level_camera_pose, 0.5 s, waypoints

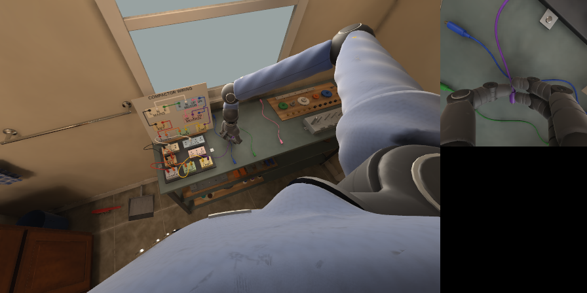R 65 838 563, 6 100 7, -76 0 65, 1, tips 0 -15 159, 15 5 160, -15 13 160. Base. Head -19 58. Camera 1733, 0 85 52, 100 0 0
R516710391506600507424500565001t500500500i500500500m500500500 B500500500 E500500

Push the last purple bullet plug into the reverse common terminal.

R516709391506600507424500565000t500509495i500493497m500492496
